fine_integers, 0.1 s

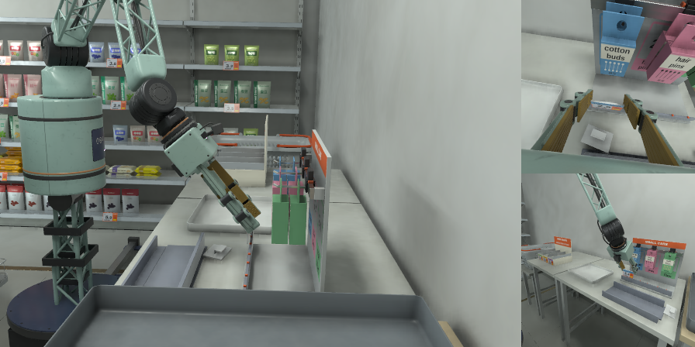R 733 -714 104, 65 0 -76, 0 -100 0, 78. Base. Camera 780 -1811 458, -2 97 -22, 100 2 2
73299,-71399,10436,-29493,4,-10802,7814,0,0,0

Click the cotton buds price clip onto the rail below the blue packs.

73300,-71399,9836,-29563,-11,-10690,7220,-10,3,0
